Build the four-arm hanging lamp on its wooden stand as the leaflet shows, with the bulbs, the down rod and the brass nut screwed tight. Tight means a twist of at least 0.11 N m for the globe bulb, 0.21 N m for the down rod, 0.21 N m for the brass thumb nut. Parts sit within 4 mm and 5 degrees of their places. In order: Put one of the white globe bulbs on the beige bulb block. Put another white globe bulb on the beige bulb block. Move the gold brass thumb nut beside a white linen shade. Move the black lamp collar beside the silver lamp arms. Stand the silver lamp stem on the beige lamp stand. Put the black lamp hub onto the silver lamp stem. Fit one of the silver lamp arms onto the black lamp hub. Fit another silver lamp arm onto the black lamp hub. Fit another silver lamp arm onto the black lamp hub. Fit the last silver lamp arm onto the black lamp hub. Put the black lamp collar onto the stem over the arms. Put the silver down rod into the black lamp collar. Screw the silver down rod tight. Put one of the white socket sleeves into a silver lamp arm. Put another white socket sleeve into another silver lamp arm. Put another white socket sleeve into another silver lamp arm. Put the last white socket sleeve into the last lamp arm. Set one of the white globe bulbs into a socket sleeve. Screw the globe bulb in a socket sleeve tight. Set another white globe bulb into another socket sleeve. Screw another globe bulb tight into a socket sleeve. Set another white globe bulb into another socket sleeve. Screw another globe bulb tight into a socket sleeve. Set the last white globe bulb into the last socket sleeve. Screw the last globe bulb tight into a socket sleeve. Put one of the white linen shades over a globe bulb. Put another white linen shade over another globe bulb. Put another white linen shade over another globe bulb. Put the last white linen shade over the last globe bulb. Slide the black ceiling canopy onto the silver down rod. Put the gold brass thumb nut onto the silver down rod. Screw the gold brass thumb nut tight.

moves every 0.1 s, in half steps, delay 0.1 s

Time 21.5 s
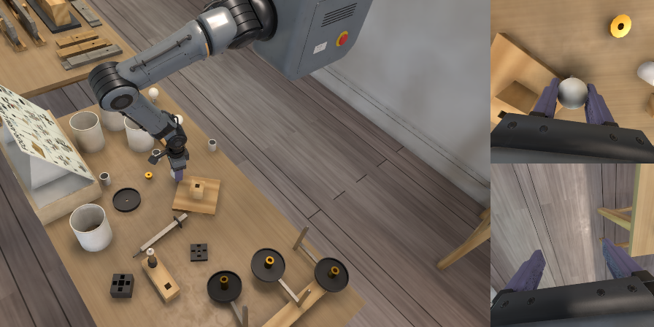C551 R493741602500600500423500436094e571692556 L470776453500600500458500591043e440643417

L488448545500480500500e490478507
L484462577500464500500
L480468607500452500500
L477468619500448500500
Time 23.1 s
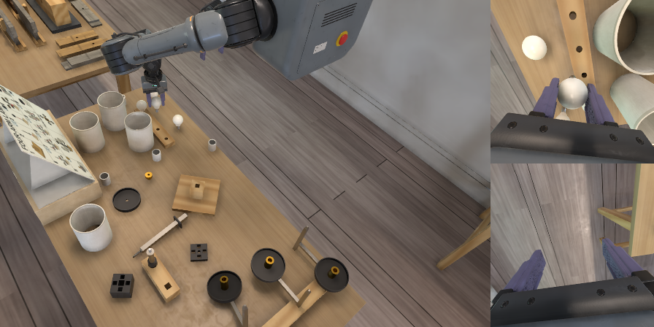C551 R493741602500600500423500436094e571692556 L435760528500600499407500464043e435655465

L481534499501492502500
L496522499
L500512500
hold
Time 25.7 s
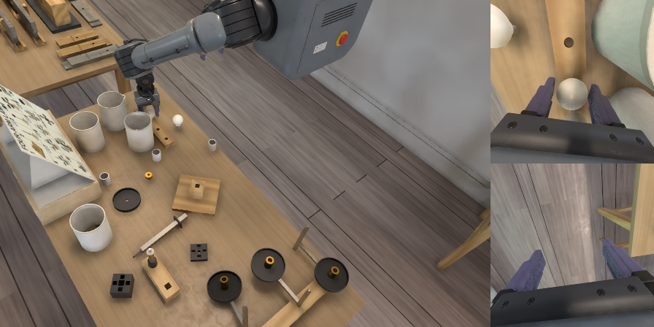C551 R493741602500600500423500436094e571692556 L431777529501600500409501459063e440662470

hold
hold
hold
hold
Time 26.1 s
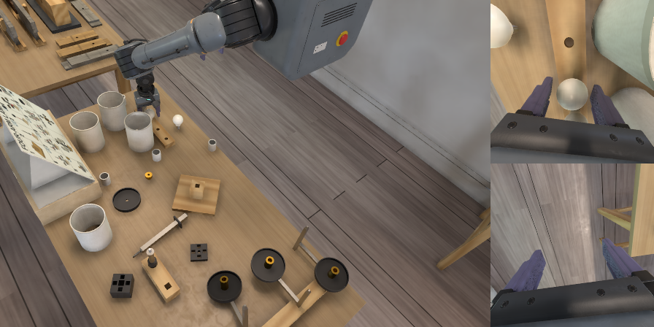C551 R493741602500600500423500436094e571692556 L431777529501600500409501459063e440662470

hold
hold
L500470500
L500438500501498502485
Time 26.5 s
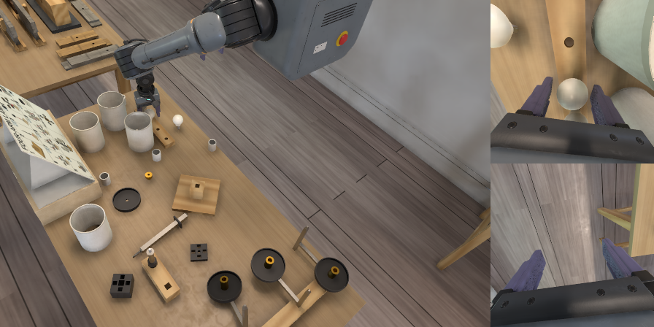C551 R493741602500600500423500436094e571692556 L431776529501600500409501459063e439661469

L498418501
L499410496500496500500e474456472
L503400487499494498500e471450464
L505400467499492498500e475452449
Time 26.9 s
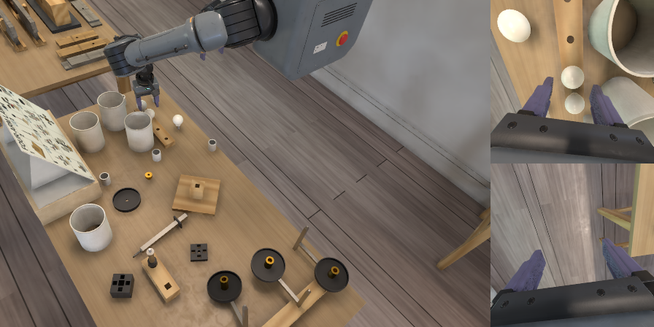C551 R493741602500600500423500436094e571692556 L431757528500600501410500456048e433652461

L512430430499490498500
L517468396498490499500
L521492380498492499500
L521502380500492500500
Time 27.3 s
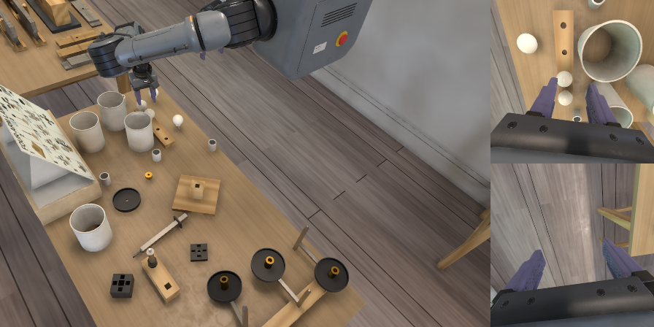C551 R493741602500600500423500436094e571692556 L434744511500600500413500450048e432644441

L520508378500492500500
L521514380499492498500
L520528386499492498500
L518546391500490500500
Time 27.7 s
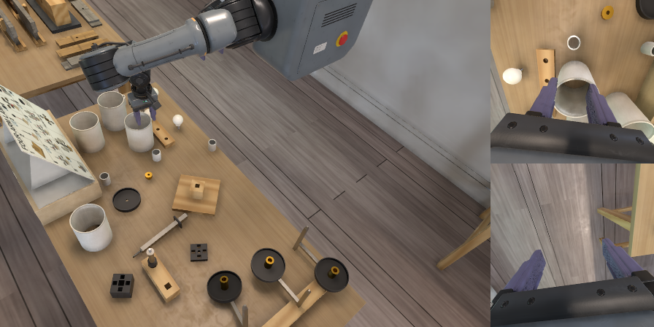C551 R493741602500600500423500436094e571692556 L438746485500600500417500445048e436636420

L516566400500490500500
L515578411500492500500
L513586426500492500500
L510588439500492500500
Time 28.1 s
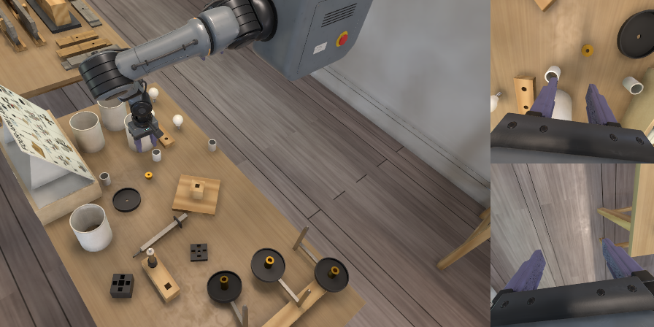C551 R493741602500600500423500436094e571692556 L441762464500600500421500439048e440636414

L509574456500494500500e503532512
L504552470501496502500e501522510
L500526485
L502508493
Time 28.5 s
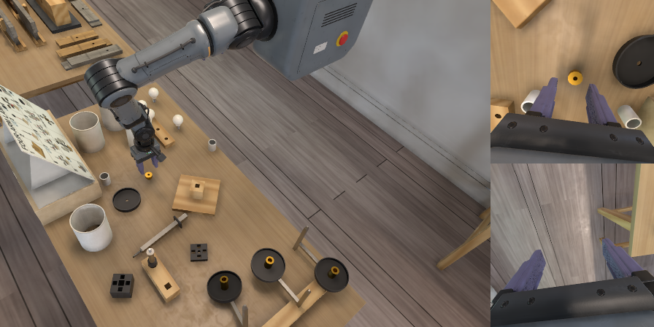C551 R493741602500600500423500436094e571692556 L442776455500600500423500436048e440641416

hold
hold
L498518501
L498536501
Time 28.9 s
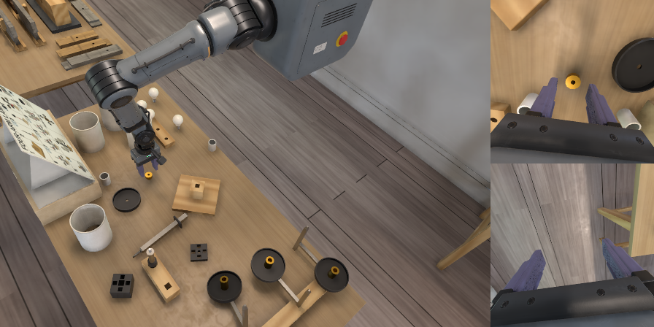C551 R493741602500600500423500436094e571692556 L442777454499600500423500436048e440643416

L500540500
L500534500
L499520498
L500506500
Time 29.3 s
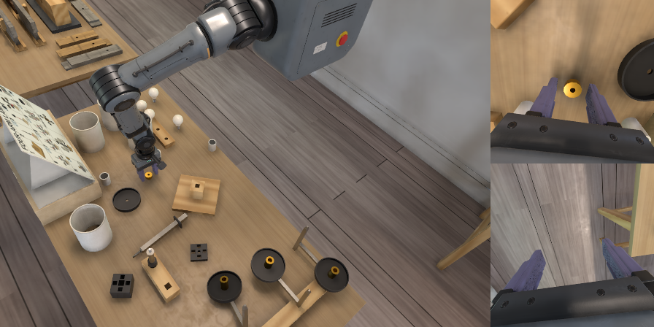C551 R493741602500600500423500436094e571692556 L442785454500600500423500436048e441648419

hold
L500500500499500498460
L500500500499500498460
L499500502500500500460
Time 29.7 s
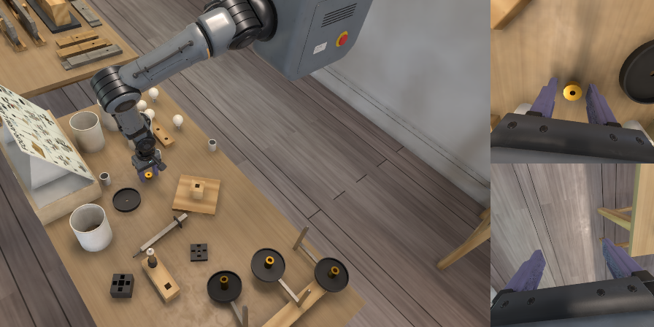C551 R493741602500600500423500436094e571692556 L442785454500600500423500436048e441648420

hold
L500500500500500500460
L500500500500500500469
hold
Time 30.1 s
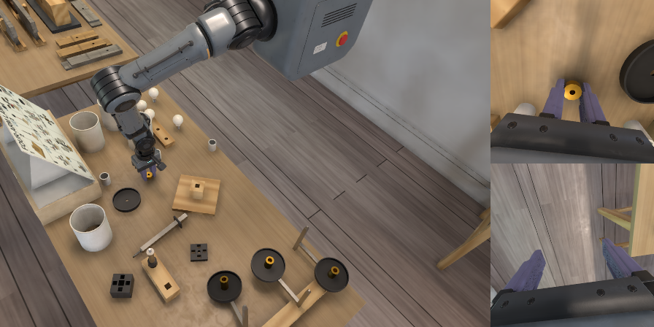C551 R493741602500600500423500436094e571692556 L442785455500600500423500436027e441648420

hold
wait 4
L496474501
L488452508
L459462524
